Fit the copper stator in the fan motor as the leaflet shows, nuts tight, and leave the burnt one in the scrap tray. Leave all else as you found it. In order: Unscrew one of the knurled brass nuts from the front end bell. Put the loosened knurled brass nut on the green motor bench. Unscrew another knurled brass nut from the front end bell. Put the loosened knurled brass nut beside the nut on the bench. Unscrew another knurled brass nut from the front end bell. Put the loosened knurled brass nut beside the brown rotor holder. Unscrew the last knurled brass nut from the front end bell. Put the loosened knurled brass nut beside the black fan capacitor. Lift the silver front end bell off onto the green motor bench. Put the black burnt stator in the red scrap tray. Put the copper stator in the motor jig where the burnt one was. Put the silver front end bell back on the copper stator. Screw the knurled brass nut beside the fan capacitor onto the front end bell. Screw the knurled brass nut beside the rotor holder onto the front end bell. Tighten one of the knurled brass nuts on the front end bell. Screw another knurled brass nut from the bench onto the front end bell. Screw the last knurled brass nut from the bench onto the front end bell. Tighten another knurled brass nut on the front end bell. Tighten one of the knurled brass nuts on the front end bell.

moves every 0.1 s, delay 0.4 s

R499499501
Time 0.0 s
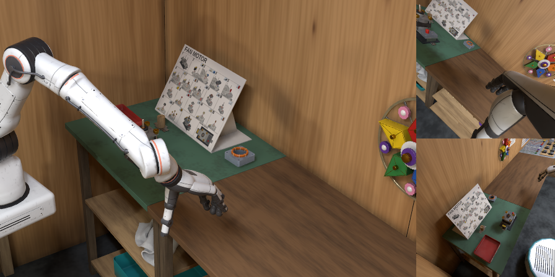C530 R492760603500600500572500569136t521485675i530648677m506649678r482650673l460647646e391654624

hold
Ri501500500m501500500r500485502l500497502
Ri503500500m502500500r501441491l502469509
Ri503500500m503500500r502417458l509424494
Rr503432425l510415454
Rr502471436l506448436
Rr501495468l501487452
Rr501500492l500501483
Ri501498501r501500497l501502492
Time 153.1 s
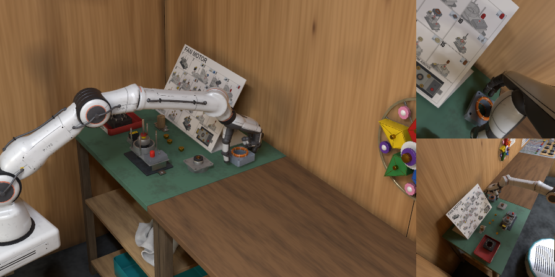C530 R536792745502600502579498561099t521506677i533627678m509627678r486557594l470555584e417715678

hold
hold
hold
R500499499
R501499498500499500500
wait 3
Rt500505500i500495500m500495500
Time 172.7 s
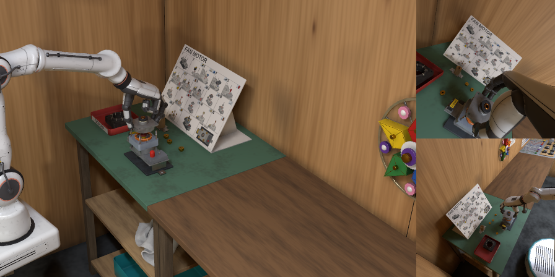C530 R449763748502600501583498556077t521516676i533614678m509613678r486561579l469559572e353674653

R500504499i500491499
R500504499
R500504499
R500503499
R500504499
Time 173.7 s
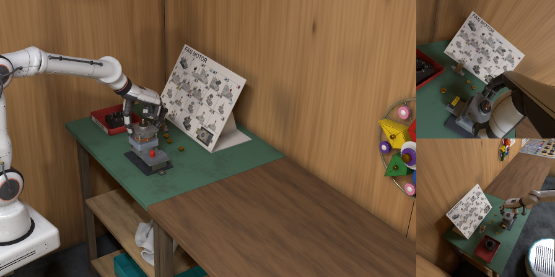C530 R449768748502600501583498556077t521516676i534613678m509613678r486561579l469559572e354674654

R499504499
R500504499
R500503499
hold
hold
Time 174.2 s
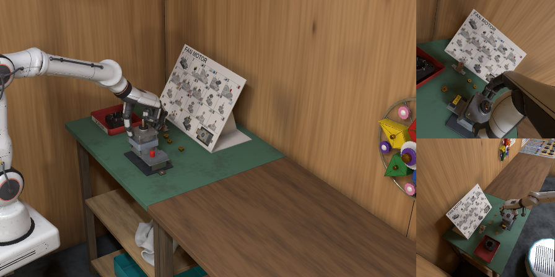C530 R449771748502600501583498556077t521516676i534613678m509613678r486561579l469559572e355674654

R499501499t500510500i500496500m500495500
Rt500499500i500499500m500499500
Ri500501500m500501500
R500500499t500499500i500502500m500501500
R500498499t500499500i500502500m500502500
R500496499t500498500i500503500m500503500
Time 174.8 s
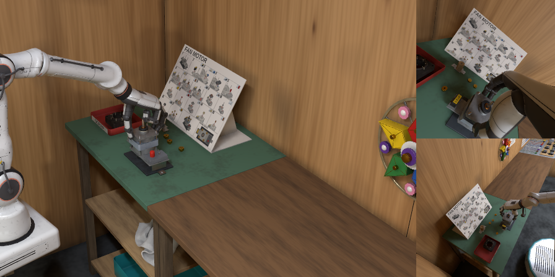C530 R449772748502600501583498556078t521515677i534614678m509614678r486561579l469559572e355675655

R500491499t500496500i500505500m500506500r500498505l501498503
R500487500t500498500l501497505
R500490500t501500500r500498510l501497508
Rt500501500i499501500r500498507
Rt500501500r500500505l500500504
Rt500501500r500500503l500500502
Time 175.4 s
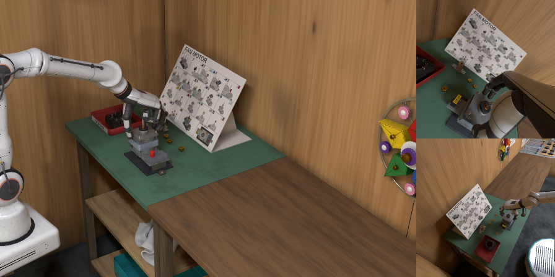C530 R449771748502600501583498556086t521511677i534618678m509618678r486560580l469559573e355674654

R499498499t500503500i500497500m500497500r500499504l501500503
R499490499t500509500i500491500m500491500
R500480499t500512500i500488500m500488500
R500469499t500512500i500488500m500488500
R499464501t500510500i500488500m500487500
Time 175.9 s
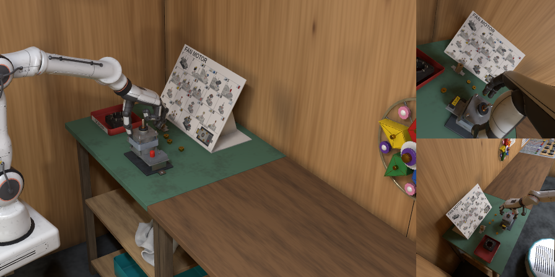C530 R449769748502600501583498556088t521511677i533621678m509621678r486558591l469556582e355674654

R494479513499496500500t500509500i500488500m500487500
R488502527499492501500t500509500i500494500m500494500
R485520535499490501500t500509500i500495500m500495500
R484525537500489501500t500502499m500496499r500500499
R483528537501488501500t501515496i499489498m500489497r500501497l500500498
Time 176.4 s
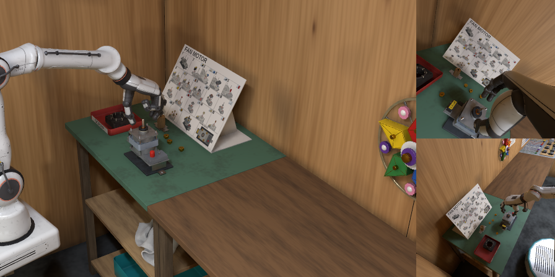C530 R449757748502600501583498556057t522526677i533605678m509605678r486557594l470556584e352674652

R484528537501488501500t500502500i500499500m500499500r499500500l500500501
R485531535501490500500t500511498i500496499m500496499r500500499l500500499
R486535530501491500500t499495502i501504501m500505501r500500502l500500501
R490537521501493501500r500500501
R494536513502496501500m500504501
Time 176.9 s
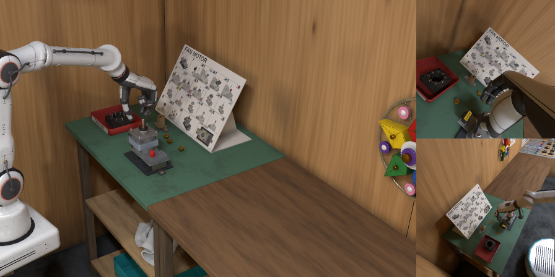C530 R441765766501600499571500571033t522538675i533593678m509593677r486557593l470556584e359676661

R497529505502498500500
R498522501
R499511499
R500503499
hold
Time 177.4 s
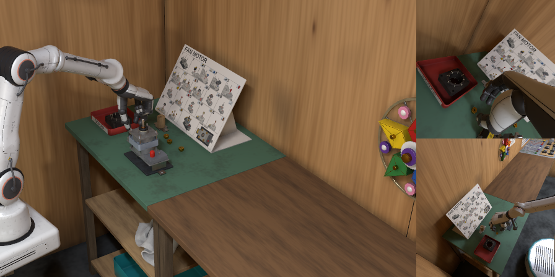C530 R436784781500600499560501580034t521539676i534594678m509595677r486557594l469556584e366679673

hold
R499507498502500499500t500503500i500498500m500498500
R499515498503500498500t500505500i500495500m500495500
R499516498t500505500
R499511499t500504500i500495500m500495500
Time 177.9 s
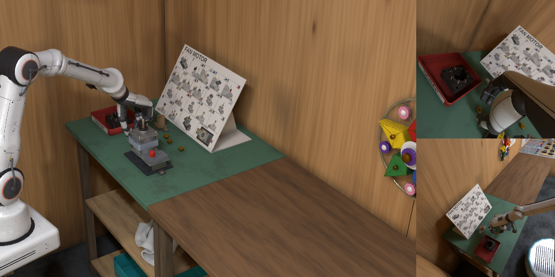C530 R435790781500600500559500581035t521538676i534594678m509595678r486557594l469556584e367680675

R500504499t500504500i500495500m500495500
Rt500504500i500495500m500495500
R500501499t500505500i500495500m500495500
Rt500505500i500495500m500495500
Rt500506500i500495500m500495500
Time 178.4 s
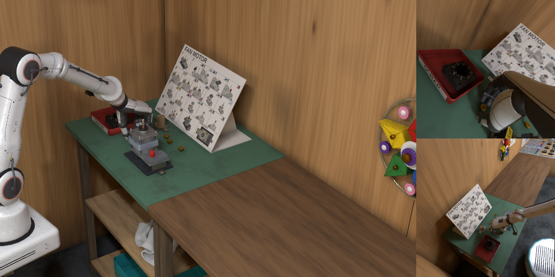C530 R435796781502600502559497581024t521543677i534588678m509589678r486557594l469556584e368681676

Rt500507500i500495500m500495500
Rt500503499i500494500m500495500
Rt501507498i499498499m500498499
Rt501516495i498495498m500495497r500501497l501500498
Rt502525492i498492496m499492495r500500496l501501496
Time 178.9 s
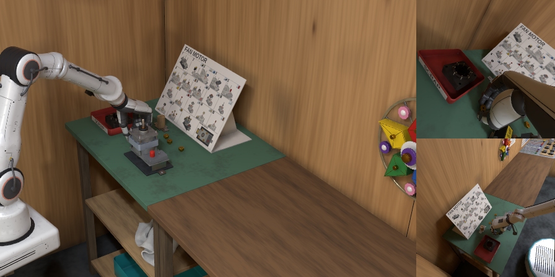C530 R435795781501600502559498581013t521547678i534581678m509581678r486557594l469556584e368681676

R500498499t503526491i498490496m499490495r500500496
R500494499i498489496r500500496l501501496
R500486499t502523492r500500496l501501497
R500478498m500489495r500501496l501501497
R501468495501498500500r500501496l500501497
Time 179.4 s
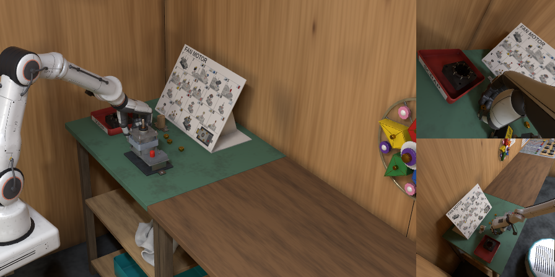C530 R435796781501600502559498581009t521550677i534579678m509580678r486557590l470556581e368681676

R501462491500495500500
R501460485500491500500m499489495r500501496l500501497
R502463479500487500500
R503467474500485500500r499501497l500501497
R502472472499483501500
